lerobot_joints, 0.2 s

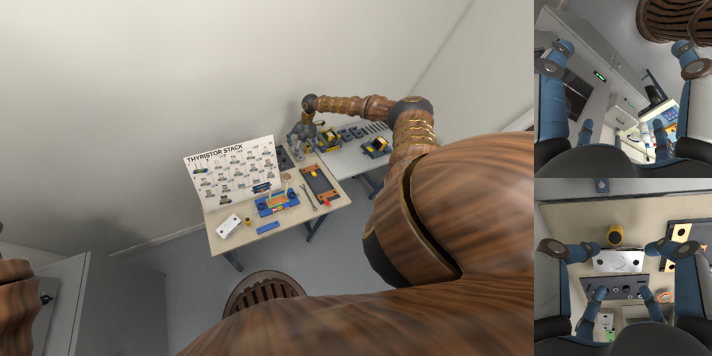R joints 56 83 -111 73 90 -68 -113, 734 -503 81, -2 1 -100, -66 75 2, 106, tips 0 -64 179, 62 0 179, 0 61 179, -61 0 179. L joints 7 110 60 143 -126 -91 -66, 129 525 514, 0 0 -100, 0 -100 0, 195, tips 0 110 179, 110 0 179, 0 -110 179, -110 0 179. Torso joints 476. Base. Head -22 55. Camera 104 -29 850, 53 -22 -82, -38 -93 0
{"right_j1.pos": 56.0, "right_j2.pos": 82.9, "right_j3.pos": -111.2, "right_j4.pos": 72.7, "right_j5.pos": 90.5, "right_j6.pos": -68.3, "right_j7.pos": -113.4, "right_grip.pos": 54, "right_thumb_x.pos": 0.0, "right_thumb_y.pos": -64.1, "right_thumb_z.pos": 178.6, "right_index_x.pos": 62.0, "right_index_y.pos": -0.3, "right_index_z.pos": 179.1, "right_middle_x.pos": -0.2, "right_middle_y.pos": 61.3, "right_middle_z.pos": 178.9, "right_ring_x.pos": -61.4, "right_ring_y.pos": -0.1, "right_ring_z.pos": 179.0, "left_j1.pos": 7.1, "left_j2.pos": 110.3, "left_j3.pos": 59.5, "left_j4.pos": 143.0, "left_j5.pos": -126.1, "left_j6.pos": -90.6, "left_j7.pos": -65.8, "left_grip.pos": 100, "left_thumb_x.pos": 0.0, "left_thumb_y.pos": 109.8, "left_thumb_z.pos": 178.8, "left_index_x.pos": 109.8, "left_index_y.pos": 0.0, "left_index_z.pos": 178.8, "left_middle_x.pos": 0.0, "left_middle_y.pos": -109.8, "left_middle_z.pos": 178.8, "left_ring_x.pos": -109.8, "left_ring_y.pos": 0.0, "left_ring_z.pos": 178.8, "t1.pos": 476.0, "forward.pos": 0.0, "left.pos": 0.0, "turn_left.pos": 0.0, "pan.pos": -22.0, "tilt.pos": 54.9}

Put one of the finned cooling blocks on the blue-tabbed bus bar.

{"right_j1.pos": 54.6, "right_j2.pos": 81.8, "right_j3.pos": -111.7, "right_j4.pos": 71.1, "right_j5.pos": 88.4, "right_j6.pos": -66.9, "right_j7.pos": -110.8, "right_grip.pos": 55, "right_thumb_x.pos": 0.0, "right_thumb_y.pos": -63.9, "right_thumb_z.pos": 178.5, "right_index_x.pos": 63.2, "right_index_y.pos": -0.3, "right_index_z.pos": 179.2, "right_middle_x.pos": -0.2, "right_middle_y.pos": 62.6, "right_middle_z.pos": 179.0, "right_ring_x.pos": -62.7, "right_ring_y.pos": -0.1, "right_ring_z.pos": 179.1, "left_j1.pos": 7.2, "left_j2.pos": 110.5, "left_j3.pos": 59.4, "left_j4.pos": 143.0, "left_j5.pos": -126.2, "left_j6.pos": -90.6, "left_j7.pos": -66.0, "left_grip.pos": 100, "left_thumb_x.pos": 0.0, "left_thumb_y.pos": 109.8, "left_thumb_z.pos": 178.8, "left_index_x.pos": 109.9, "left_index_y.pos": 0.0, "left_index_z.pos": 178.8, "left_middle_x.pos": 0.0, "left_middle_y.pos": -109.9, "left_middle_z.pos": 178.8, "left_ring_x.pos": -109.9, "left_ring_y.pos": 0.0, "left_ring_z.pos": 178.8, "t1.pos": 475.8, "forward.pos": 0.0, "left.pos": 0.1, "turn_left.pos": 0.0, "pan.pos": -22.0, "tilt.pos": 54.9}
